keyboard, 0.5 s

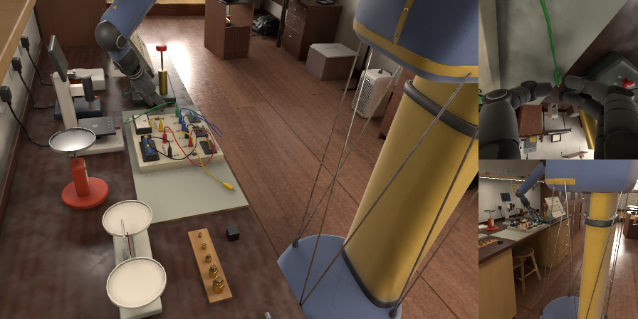R -261 637 1194, 27 85 46, -70 -15 70, 18, tips 0 -21 158, 15 20 160, -15 19 160. Base. Camera 1431, 5 59 81, 100 -9 0

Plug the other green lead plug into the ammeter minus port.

> f15 w2 x11 thumb 0 6 0 index 0 -5 0 middle 0 -6 0
